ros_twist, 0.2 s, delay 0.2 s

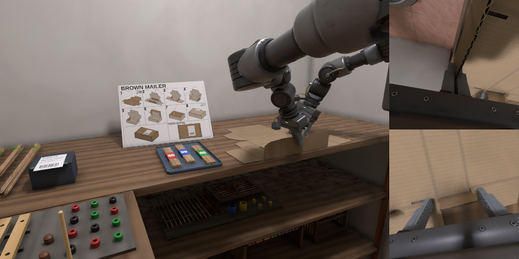R 707 -258 37, 26 32 -91, 96 -5 26, 87. L 535 -90 49, -3 -43 -90, 100 -6 0, 3. Base. Camera -121 651 362, 88 -40 -26, -43 -90 -4

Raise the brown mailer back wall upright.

right_twist: {linear: {x: -0.048, y: -0.003, z: 0.064}, angular: {x: -0.11, y: 0.18, z: 0.19}}
right_gripper: {position: 0.087}
left_twist: {linear: {x: 0.000, y: 0.000, z: 0.000}, angular: {x: 0.00, y: 0.00, z: 0.00}}
left_gripper: {position: 0.000}
cmd_vel: {linear: {x: 0.000, y: 0.000}, angular: {z: 0.00}}
